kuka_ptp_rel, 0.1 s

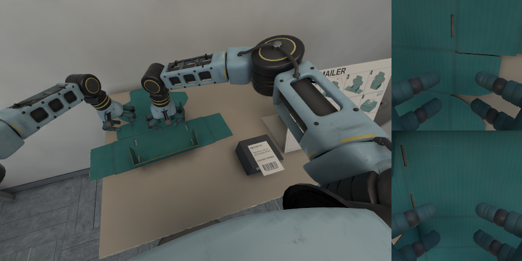R joints 95 15 -111 77 99 -72 -31, 519 -47 65, 1 0 -100, -1 100 0, 39, tips 19 -28 112, 19 27 112, -19 27 112, -19 -27 112. L joints 83 21 -98 57 101 -70 -56, 594 113 47, 1 -21 -98, -2 98 -21, 36, tips 19 27 114, 19 -25 114, -19 -25 114, -19 25 114. Torso joints 676. Base. Head -20 54. Camera 122 -24 565, 54 -20 -82, -34 -94 0

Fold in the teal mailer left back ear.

R: PTP_REL {A1 -0.08, A2 0.10, A3 0.03, A4 0.26, A5 -0.19, A6 0.03, A7 0.22}
R: GRIP(39.4)
L: PTP_REL {A1 -1.50, A2 2.08, A3 2.19, A4 -0.10, A5 2.30, A6 0.46, A7 -3.54}
L: GRIP(36.1)
L: SET_thumb({thumb_x 0.0, thumb_y 0.9, thumb_z -0.1})
L: SET_index({index_x 0.0, index_y -2.0, index_z 0.4})
L: SET_middle({middle_x 0.0, middle_y -2.0, middle_z 0.4})
L: SET_ring({ring_x 0.0, ring_y 1.8, ring_z 0.3})
